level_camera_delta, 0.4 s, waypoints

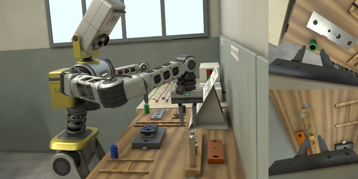R 173 324 1178, 0 100 1, -98 0 18, 32. L 46 404 2019, 0 100 0, 5 0 -100, 50. Base. Camera 485, -1 16 99, 100 7 0

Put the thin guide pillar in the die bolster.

R511502479499504499500 L500500500 B500500500
